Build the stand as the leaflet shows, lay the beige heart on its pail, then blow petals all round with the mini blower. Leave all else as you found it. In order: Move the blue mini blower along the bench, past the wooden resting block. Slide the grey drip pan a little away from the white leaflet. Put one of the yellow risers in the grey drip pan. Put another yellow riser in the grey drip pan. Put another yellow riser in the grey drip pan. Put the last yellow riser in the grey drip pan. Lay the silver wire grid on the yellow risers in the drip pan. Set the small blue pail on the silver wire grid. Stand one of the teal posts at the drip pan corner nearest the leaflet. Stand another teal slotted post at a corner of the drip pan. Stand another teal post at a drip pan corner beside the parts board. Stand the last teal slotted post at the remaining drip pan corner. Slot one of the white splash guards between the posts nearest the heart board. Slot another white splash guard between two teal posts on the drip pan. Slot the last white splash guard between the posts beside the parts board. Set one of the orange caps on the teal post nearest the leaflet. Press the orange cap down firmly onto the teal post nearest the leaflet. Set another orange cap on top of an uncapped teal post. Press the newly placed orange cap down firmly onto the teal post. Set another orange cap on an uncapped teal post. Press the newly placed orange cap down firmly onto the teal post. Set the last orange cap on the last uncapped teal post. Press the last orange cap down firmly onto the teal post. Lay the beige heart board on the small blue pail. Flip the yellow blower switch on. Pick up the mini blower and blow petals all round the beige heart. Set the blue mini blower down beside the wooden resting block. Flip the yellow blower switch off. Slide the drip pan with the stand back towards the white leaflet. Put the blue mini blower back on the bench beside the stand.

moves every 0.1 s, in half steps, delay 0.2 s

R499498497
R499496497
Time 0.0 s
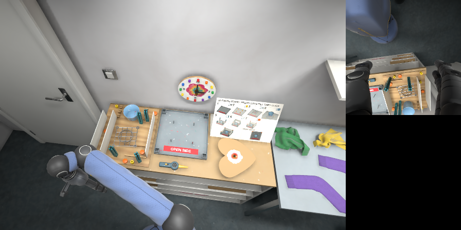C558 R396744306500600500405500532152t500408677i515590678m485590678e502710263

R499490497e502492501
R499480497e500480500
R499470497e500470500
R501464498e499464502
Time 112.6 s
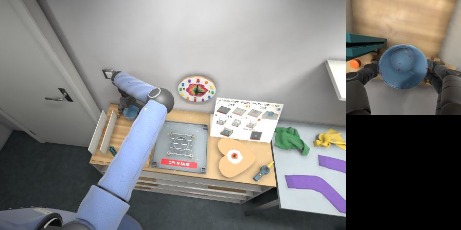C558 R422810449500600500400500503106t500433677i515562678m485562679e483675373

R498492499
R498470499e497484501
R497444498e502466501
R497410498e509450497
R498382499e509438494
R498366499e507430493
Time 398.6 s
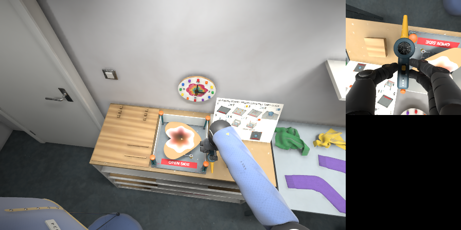C558 R554766357509598519400509501023t500477676i515522678m485523677e565639243

R531508473479434485500e496502519
R532508471480434486500e500514510
R533510470479434488500e499510512
R531510470478434487500e500518514
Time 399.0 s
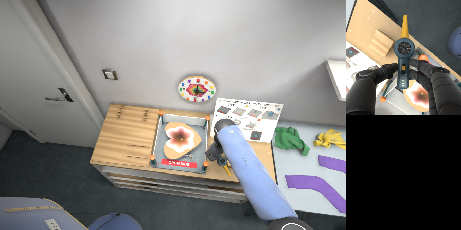C558 R561769351512599509415515450023t500477676i515522678m485523677e564638246

R529510472479434485500e499514516
R528516473480436486500e498508513
R525520478482444487500
R517528483487458491500e501524513
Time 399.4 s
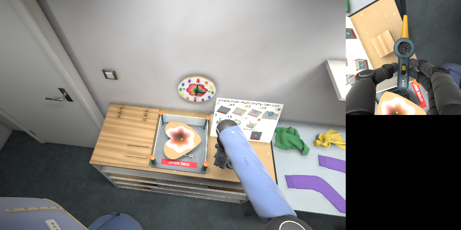C558 R570772344519598501451510413023t500477676i515522678m485523677e564641247

R509532487490472493500e506542502
R504534491495484497500
R503532495498490496500
R502534497498492496500
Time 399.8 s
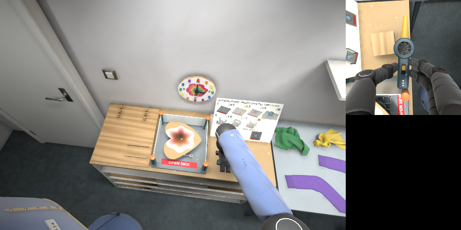C558 R574779341525597498479503402023t500477676i515522678m485523677e565644248

R497538498
R497540498500498500500e503540502
R497546498500498500500e505556496
R499548497e503556502
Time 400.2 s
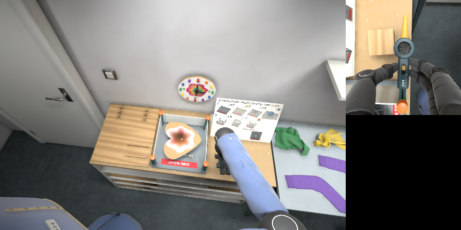C558 R574788340526596498483502401023t500477676i515522678m485523677e565649250

R498550499e499542512
R497548501
R496550499
R497546498
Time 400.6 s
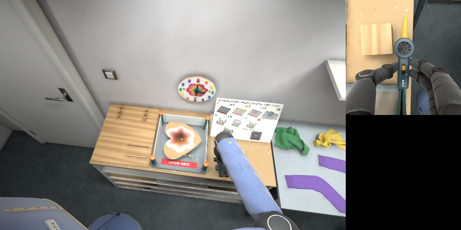C558 R575800340526597498484502401023t500477676i515522678m485523677e565659251

R497548498
R498548499
R496550499
R496542499
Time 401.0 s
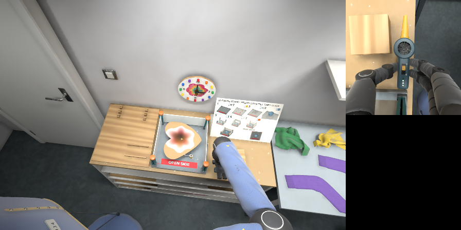C558 R575812340526597497484502401023t500477676i515522678m485523677e565666253

R496536499
R497518501
Re498500506
R498494499
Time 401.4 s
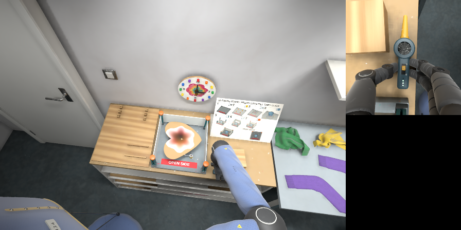C558 R574821340526597497484502401023t500477676i515522678m485523677e564672256

hold
hold
hold
R497498498
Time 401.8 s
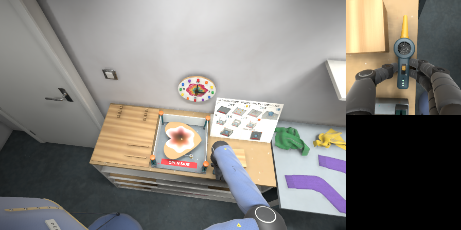C558 R575821340526596498484502401023t500477676i515522678m485523677e564672257

R496502499
R497504501
R497502501
R498496499
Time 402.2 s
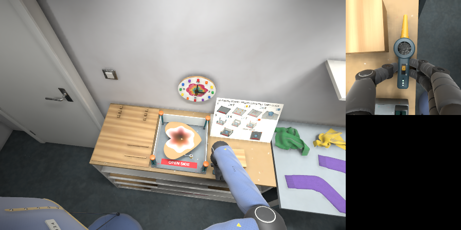C558 R574822340526596498484502401023t500477676i515522678m485523677e563672257

hold
hold
hold
hold
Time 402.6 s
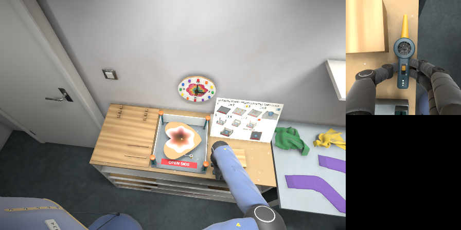C558 R575822340526596498484502401023t500477676i515522678m485523677e563672257

hold
hold
Rt500530486i500476491m500478492
Rt500515495i500488497m500489497
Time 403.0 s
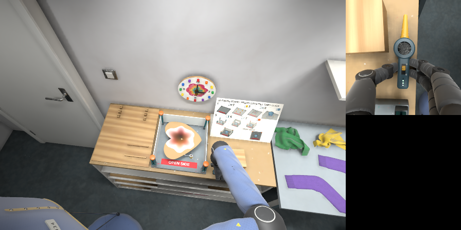C558 R575822340526596498484502401023t500477676i515522678m485523677e563672257

R497498498t500499500i500500501m500499500
Rt500498500i500501500m500501500
R498498499t500498500i500503500m500503500
Rt500498499i500504499m500504499
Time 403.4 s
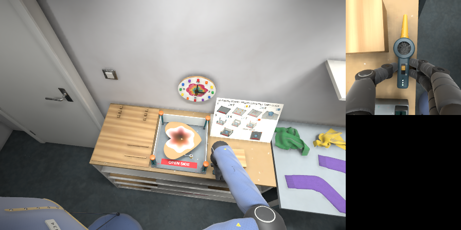C558 R574822340526596498484502401026t500475677i515523678m485524677e563672257

Rt500493500i500508500m500508500
Rt500493500m500506500
Rm500504501
hold
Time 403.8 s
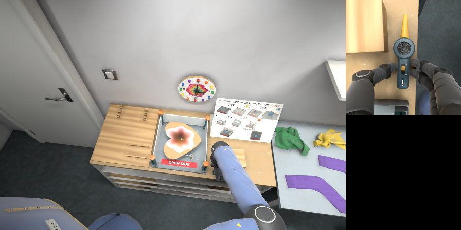C558 R575822340526596498484502401037t500470676i515529678m485530677e563672257

hold
hold
hold
hold
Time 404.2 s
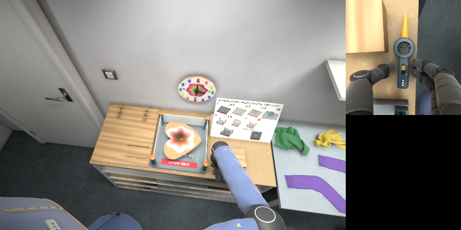C558 R575822340526596498484502401043t500466676i515532678m485532678e563672257

Rm500501501
hold
hold
hold
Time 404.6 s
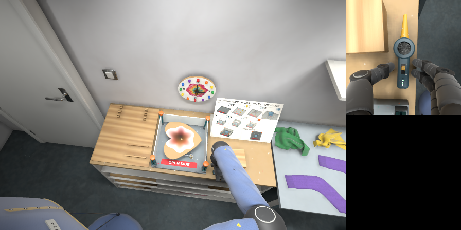C558 R575822340526596498484502401043t500466676i515532678m485532678e563672257

Rm500502500
hold
hold
hold
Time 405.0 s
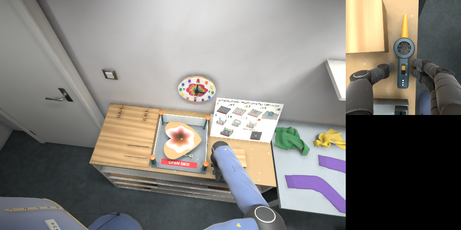C558 R575822340526597498484502401043t500466676i515532678m485532678e563672257

R497478501
R497458498
R498448496501498503500m500500501
R497452491501498506500m500499500
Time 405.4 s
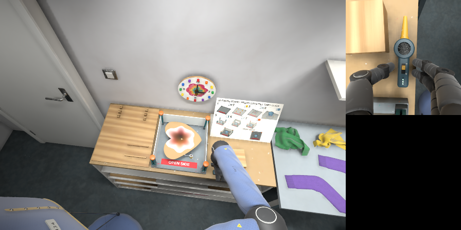C558 R575820340526596498484502401043t500466676i515532678m485533678e564671256

R496470481501498516500
R496488471500498524500
R498498467502498528500
R497502469502498528500
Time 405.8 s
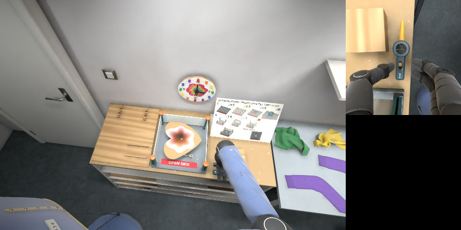C558 R574812337518598499486502401043t500466676i515532678m485533678e566667249

R498506479502498518500
R498514489500498510500
R496520495
R495520497
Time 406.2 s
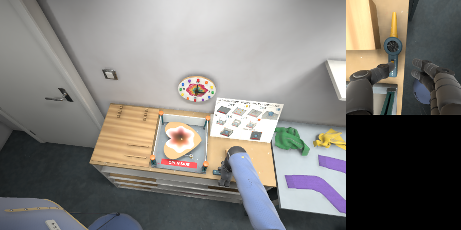C558 R574814332502600500487500401043t500466676i515532678m485533678e568668240

R492512497
R488510496500500500500t500498501
R485510497t500498502
R487506498e497500515
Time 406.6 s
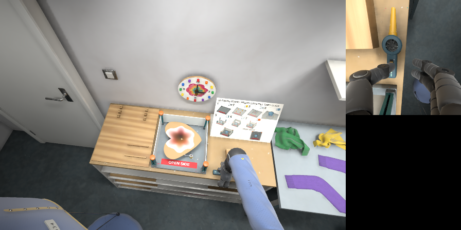C558 R573816332501600501487501401042t500467675i515532678m485533678e568670240

R491492496t500497502
R492476497
R501452498
R507434497t500497500i500504500m500504500
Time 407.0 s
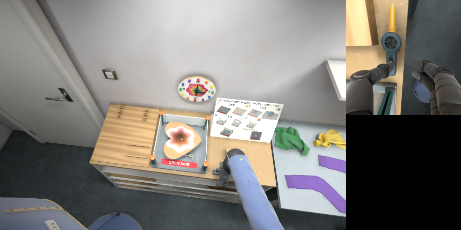C558 R571816331501600502487502401044t500466677i515532678m485533678e568669239

R507414493t500489499i500513500m500512500
R505400489t500481499i500520500m500520500
R505398486t500477500i500524500m500524500e502452472
R497410486t500484500
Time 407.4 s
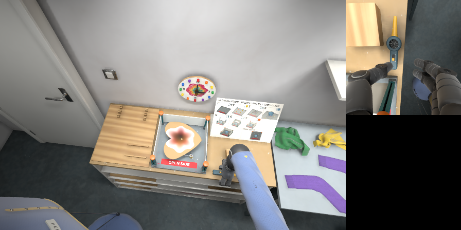C558 R573800331501600501487501401059t500458677i515540678m485540678e569663235

R495430489
R496454492
R497476498
R498490499
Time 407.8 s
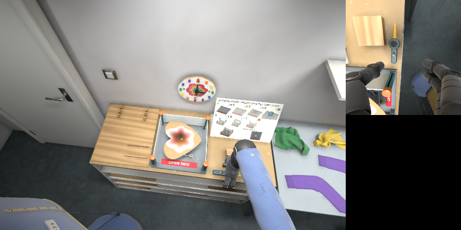C558 R573783328501600501487501401098t500439677i515560678m485560678e569653228

hold
hold
hold
hold
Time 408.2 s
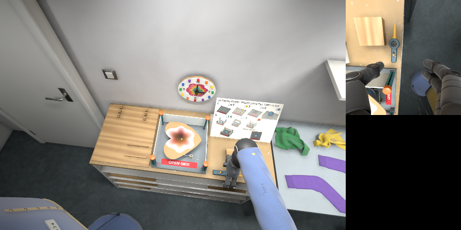C558 R573781327500600501487501401099t500439677i515560678m485560678e569652227

hold
hold
hold
hold
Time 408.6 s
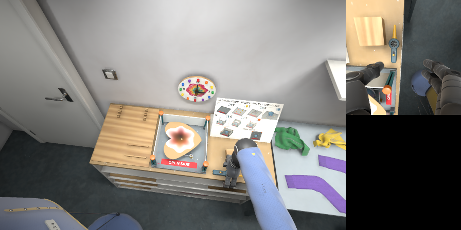C558 R573781327500600501487501401099t500439677i515560678m485560678e569652227

hold
hold
hold
hold
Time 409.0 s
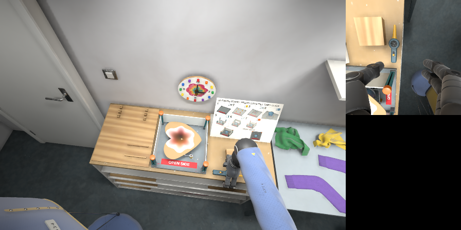C558 R573781327500600501487501401099t500439677i515560678m485560678e569652227

hold
hold
hold
hold
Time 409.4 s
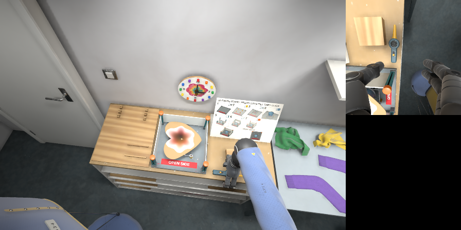C558 R573781327500600501487501401099t500439677i515560678m485560678e569652227

hold
hold
hold
hold
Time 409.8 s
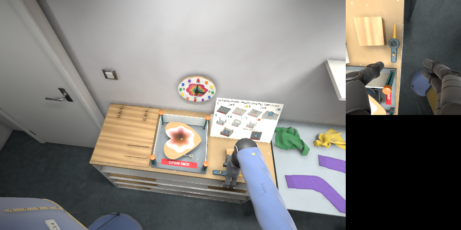C558 R573781327500600501487501401099t500439677i515560678m485560678e569652227

hold
hold
hold
hold
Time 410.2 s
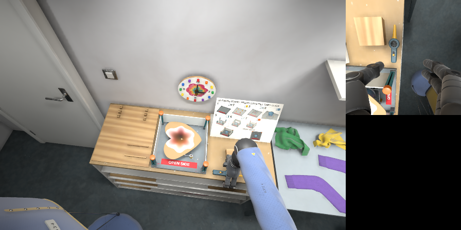C558 R573781327500600501487501401099t500439677i515560678m485560678e569652227

hold
hold
hold
hold
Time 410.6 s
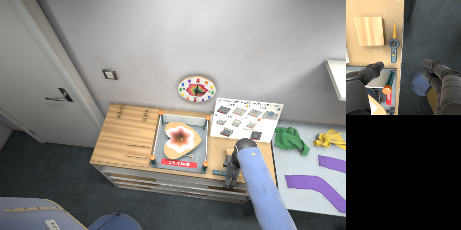C558 R573781327500600501487501401099t500439677i515560678m485560678e569652227

hold
hold
hold
hold
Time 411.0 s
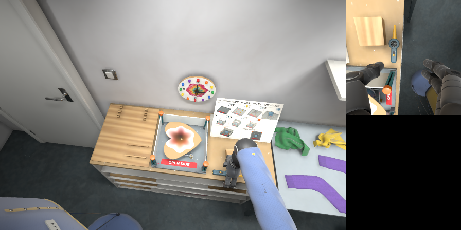C558 R573781327500600501487501401099t500439677i515560678m485560678e569652227

hold
hold
hold
hold
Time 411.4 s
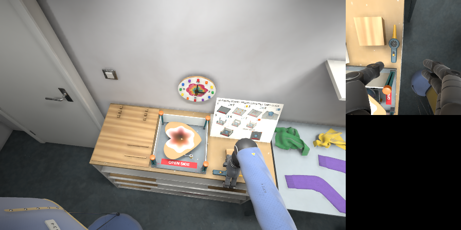C558 R573781327500600501487501401099t500439677i515560678m485560678e569652227

R475504495500514500500
R449514486500528500500
R421526477500544500500
R400536472500556500500e502528490
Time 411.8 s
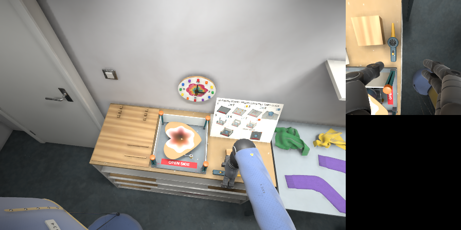C558 R570782327500600501480501402099t500439677i515560678m485560678e569653227

R388540478500562500500e501530506
R386540489499566502500e500532522
R387542502499568502500
R388546510499568502500
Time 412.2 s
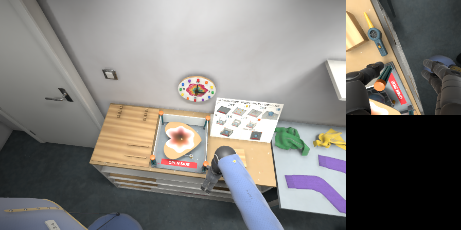C558 R548790322501600501441501419099t500438677i515560678m485560678e570658226

R390542521502566501500
R391542531502566501500e488544570
R397538540499564502500e483538583
R403536545499560502500e480544581
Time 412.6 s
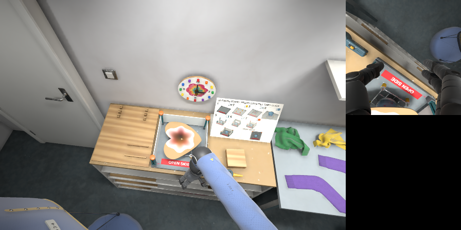C558 R524801325501600500409501459099t500438677i515560678m485560678e568667237

R426528536502546501500e481536562
R454516524502530501500e489524534
R478504511502514501500e494512515
Re499506497
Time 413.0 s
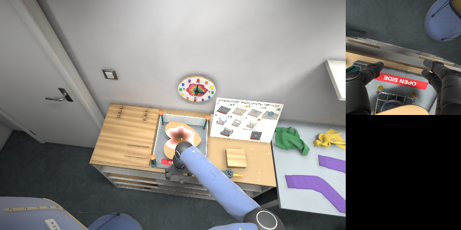C558 R506808333500600500400500497099t500438677i515560678m485561678e564675255

hold
R497498501500500500500
hold
R497500501
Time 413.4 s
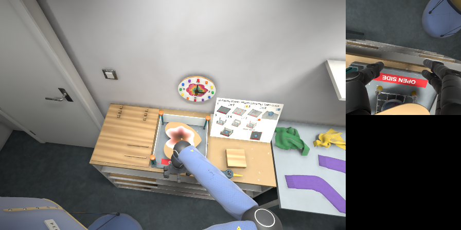C558 R505809334500600500400500501099t500438677i515560678m485561678e563677257

R499516502
R499536504
R498548506
R499548509
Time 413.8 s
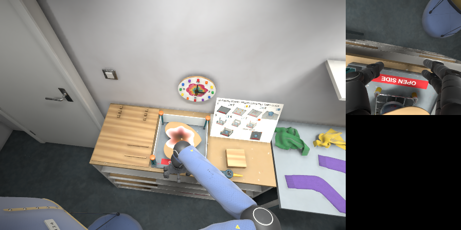C558 R505812335500600500400500501099t500438677i515560678m485561678e563678257

R499534509e494518513
R499518512
R498506513
R500500514
